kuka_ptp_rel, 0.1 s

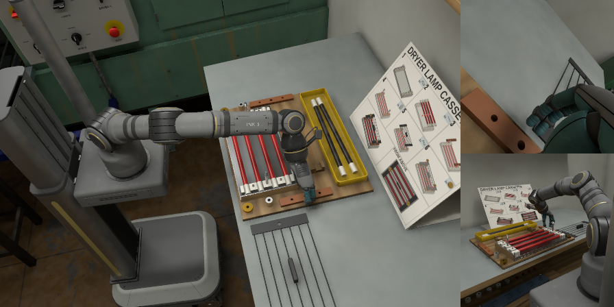R joints 38 61 49 65 -82 77 102, 591 -211 39, 0 0 -100, 11 -99 0, 32, tips 12 17 105, 20 62 106, 6 62 106. Torso joints 520. Base. Camera 460 -816 1009, -6 63 -78, 99 -8 -13

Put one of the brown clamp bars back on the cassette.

PTP_REL {A1 -0.12, A2 0.27, A3 -0.25, A4 0.02, A5 -0.10, A6 -0.26, A7 0.26}
GRIP(21.8)
SET_thumb({thumb_x -0.1, thumb_y 3.6, thumb_z 0.0})
SET_index({index_x 0.0, index_y -3.5, index_z 0.0})
SET_middle({middle_x 0.0, middle_y -3.0, middle_z 0.0})
